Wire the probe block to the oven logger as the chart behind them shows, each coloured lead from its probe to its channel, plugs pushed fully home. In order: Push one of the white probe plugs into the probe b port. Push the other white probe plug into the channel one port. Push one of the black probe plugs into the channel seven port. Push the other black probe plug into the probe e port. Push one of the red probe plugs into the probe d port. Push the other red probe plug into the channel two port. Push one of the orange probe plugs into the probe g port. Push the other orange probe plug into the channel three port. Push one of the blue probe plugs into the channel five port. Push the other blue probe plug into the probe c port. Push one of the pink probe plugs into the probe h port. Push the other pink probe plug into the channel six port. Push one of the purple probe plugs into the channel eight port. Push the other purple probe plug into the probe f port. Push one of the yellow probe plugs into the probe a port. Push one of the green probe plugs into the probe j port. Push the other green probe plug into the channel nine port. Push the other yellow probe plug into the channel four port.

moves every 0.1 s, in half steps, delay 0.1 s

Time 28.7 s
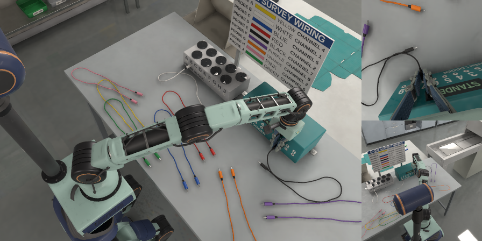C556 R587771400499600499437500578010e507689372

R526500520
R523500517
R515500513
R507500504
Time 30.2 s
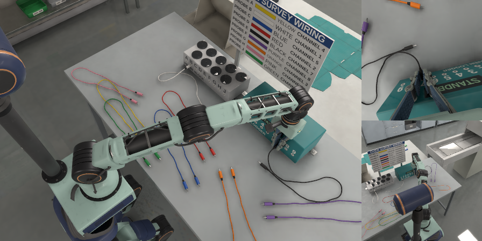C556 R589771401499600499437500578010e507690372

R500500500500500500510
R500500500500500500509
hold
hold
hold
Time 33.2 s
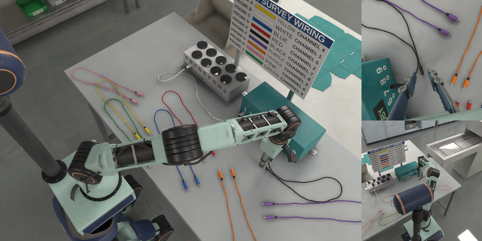C556 R576772383500600500427500432024e499676348

R500536500500498500500
R500528500
R500518500
hold
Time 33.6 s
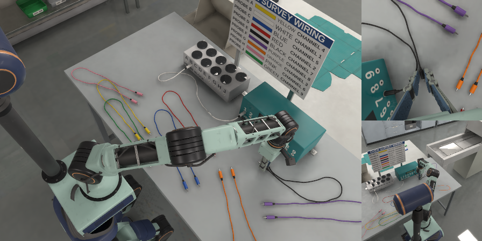C556 R576778383500600500428500431017e501678348

hold
R500502498500500500483
hold
hold
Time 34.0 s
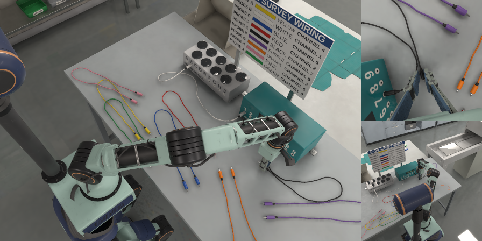C556 R576778383501600500428500431011e501678348

hold
hold
R500502500
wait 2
R500476500
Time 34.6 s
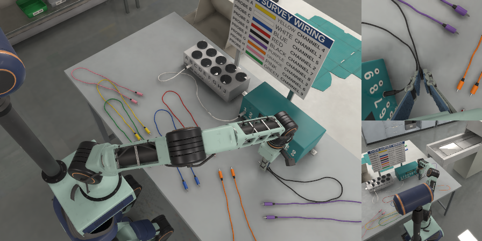C556 R576778383500600500428500431011e501678348

R497452505500504502500
R482442527500514500500
R463448552500524500500
R448470573500534500500
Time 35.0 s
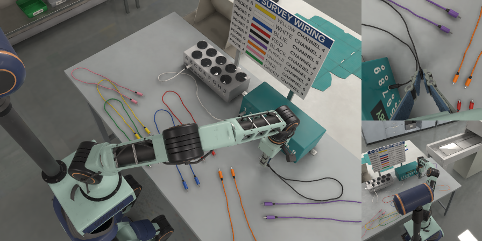C556 R573769387500600500423500436011e496671351

R440490585500540502500
R439500585500542502500e480474538
R439498585500542500500e478476538
R437498586500542500500
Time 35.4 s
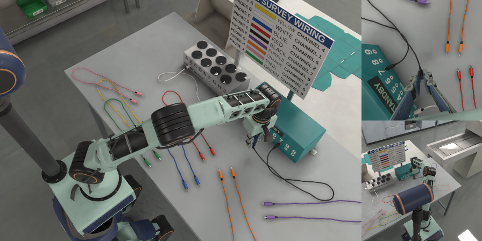C556 R560766405500600500407500463011e491664360

R437498588500542502500
R439498587500544502500
R439500585502544500500
R437500586502542500500
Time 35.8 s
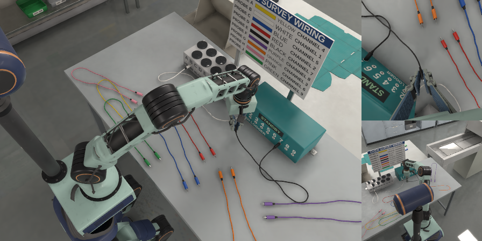C556 R546766424500600499400500495011e486660371

R439498585500542502500
R439498589500542502500
R439498587500542500500
R439498585502542500500
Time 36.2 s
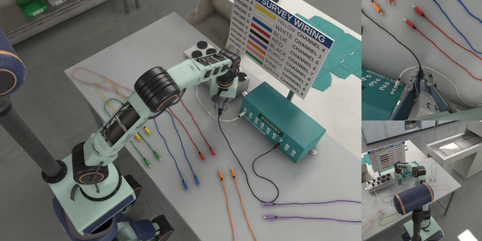C556 R532766443499600500404500527011e481659383

R437500588502542500500
R437500586500542500500e482508552
R437500588500544500500e482512552
R440500585502542500500e480512554
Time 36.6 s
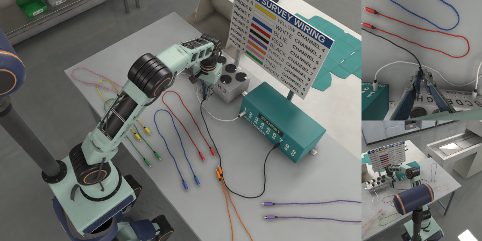C556 R517765462500600499417500556011e476660395

R444502584502540500500e480516554
R468512572502530500500
R496522559502520501500
R516518539
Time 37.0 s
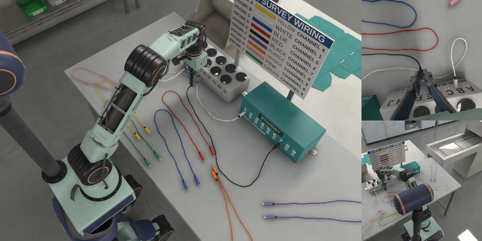C556 R508767479500600500435500576011e474666406

R522508523500502500500
R515502511
hold
hold
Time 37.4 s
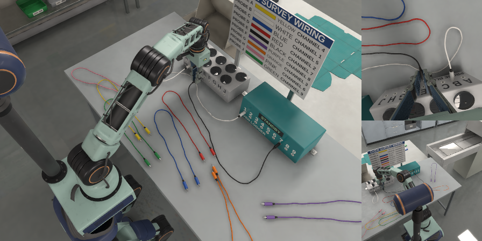C556 R511769484499600500437500577011e476670409

hold
hold
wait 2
R504502501
R510504500
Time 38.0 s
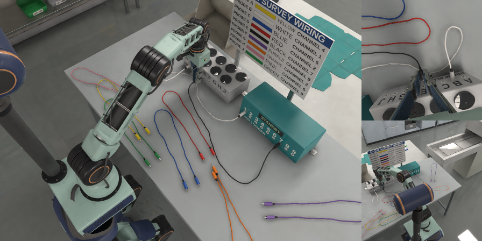C556 R512769484500600500437500577011e476670409

R513504501
R513504501
R511504501
R507502504
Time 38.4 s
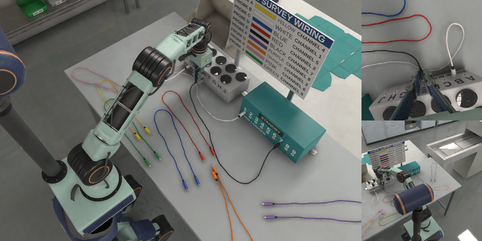C556 R514770484500600500437500577011e477672410

R508500506
R508500508
R510500508
R513500511
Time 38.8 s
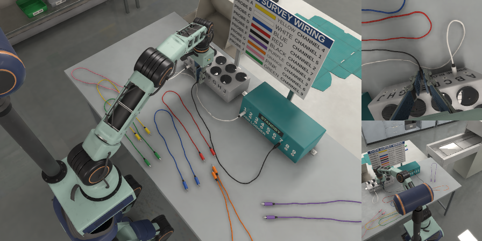C556 R516770485499600499437500577011e478674411

R513502511
hold
hold
hold
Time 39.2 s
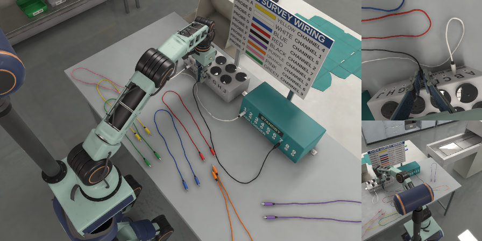C556 R517770486499600499437500577011e478675412

R510502508
R517502512
R523502517
R523504519
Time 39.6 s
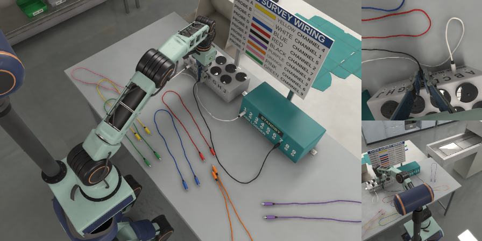C556 R518770487498600499437500577011e479678413

R510504508
R502504501
R500504500
hold
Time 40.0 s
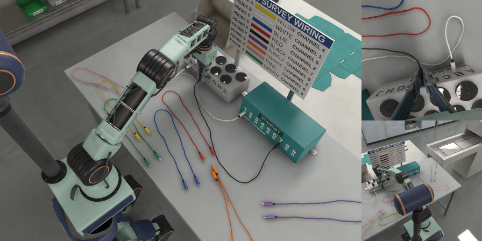C556 R518770487499600500437500577011e479676412

hold
R502502501500500500510
R502502501500500500508
hold
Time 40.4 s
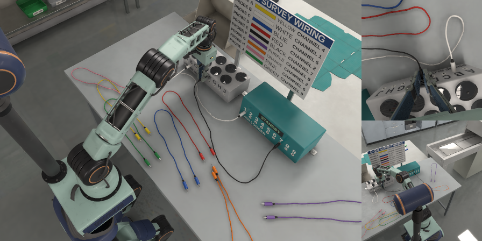C556 R518770487500600500437500577017e479676413

hold
R498496499
R492478494501500498500
R482458484501502498503
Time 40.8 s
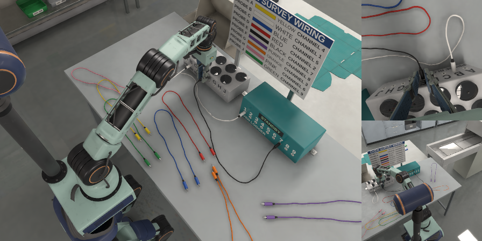C556 R518769487500600500437500577019e478674411

R463452460500508500500
R453462435500516500505
R469478415500532500500
R491492403499550502503
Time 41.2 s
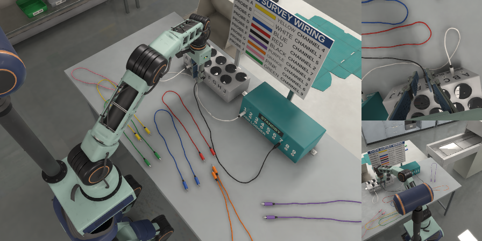C556 R510760476501600501444500583025e470659400

R505502396499560502500
R507502395500562502503
R507502395500560500500
R507502395498560500503
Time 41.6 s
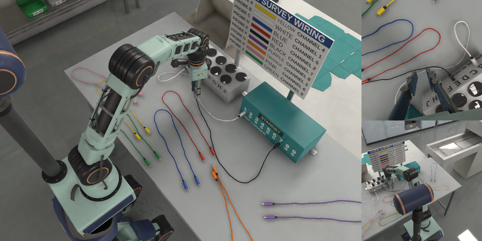C556 R511760453501600501486499599031e463649388

R506502400499560502500
R508502397499562502503
R507502395498562500500
R505502396500560500503
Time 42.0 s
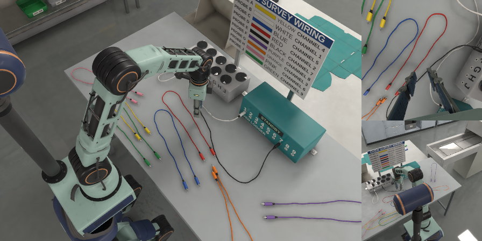C556 R513761430501600501533499594037e456643379

R506502398500560500500
R507502395498560500503
R507504402498558500500
R505506404498556500500
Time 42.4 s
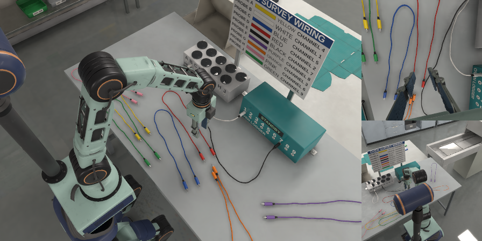C556 R514762407501600501572499570044e450640372

R504516433500540500500
R504526466500520500500
R502522485498508500500
R501508496498502500500
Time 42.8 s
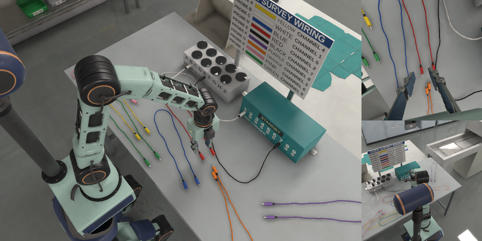C556 R515766395501600501587499549044e451640370

hold
hold
hold
hold
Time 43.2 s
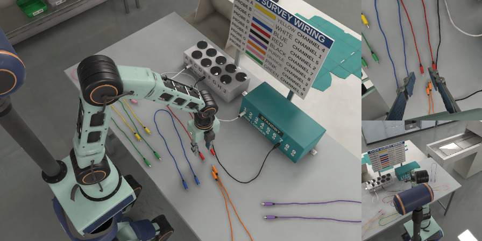C556 R515766395501600500587499549044e451640371

R500516500500504500488
R500532500500506502479
R500542500499506502500e532510504
R500542500500506500500
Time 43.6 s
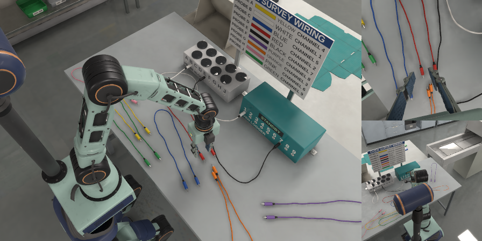C556 R515772395500600500589501546043e456642372

R500538500
R500528500
R500520500
R500514500
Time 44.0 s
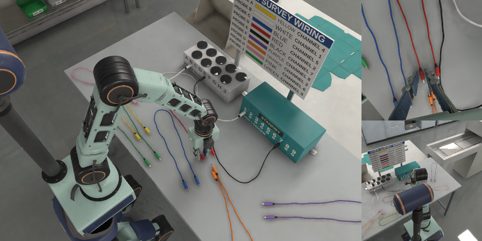C556 R515779395500600500590500544023e460644373

hold
R500504500500500500490
R500504500500500500490
R500504500500500500490
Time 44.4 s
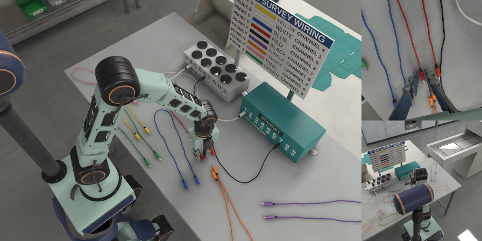C556 R515779395500600500590500544014e461644373

R502502500500500500486
hold
R500502500
hold
